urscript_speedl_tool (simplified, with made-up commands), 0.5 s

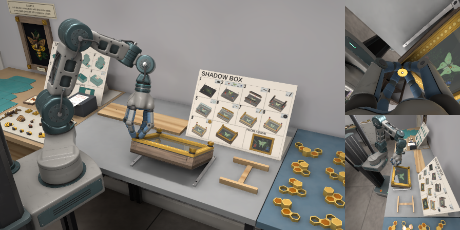R -164 704 1139, -18 90 -40, 88 -3 -47, 18, tips 0 -17 156, 17 0 156, 0 19 157, -19 0 157. Base. Camera 846, -2 48 88, 100 4 0

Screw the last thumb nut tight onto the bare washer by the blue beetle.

speedl(in_tool([-0.002, 0.000, 0.008, 0.00, 0.03, 0.01]), a=5)
rq_move(250)
set_thumb([0.000, 0.000, 0.000])
set_index([0.000, 0.000, 0.000])
set_middle([0.000, 0.000, 0.000])
set_ring([0.000, 0.000, 0.000])
set_base([0.000, 0.000, 0.000])
